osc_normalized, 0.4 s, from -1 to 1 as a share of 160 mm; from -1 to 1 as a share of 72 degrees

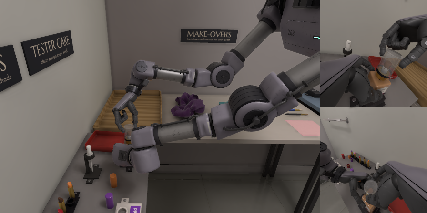R 615 -60 158, -27 45 -85, 90 42 -6, 19, tips 15 23 124, 22 68 125, 5 45 63, -12 43 55, -28 41 50. L 614 -47 70, -12 -81 -57, -99 14 1, 28, tips 15 -17 124, 23 -73 126, 5 -45 62, -12 -43 55, -28 -40 51. Base. Camera 504 620 574, -1 -90 -43, -100 1 2

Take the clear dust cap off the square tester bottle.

[-0.024, -0.089, 0.253, 0.000, -0.001, 0.006, 0.89, -0.003, -0.090, 0.051, 0.006, 0.080, 0.057, 0.000, 0.000, 0.000, 0.000, 0.000, 0.000, 0.000, 0.000, 0.000, -0.011, 0.008, -0.017, 0.004, -0.017, -0.011, 0.40, -0.024, 0.238, 0.069, 0.018, -0.239, 0.094, 0.000, 0.000, 0.000, 0.000, 0.000, 0.000, 0.000, 0.000, 0.000, 0.000, 0.000, 0.000]
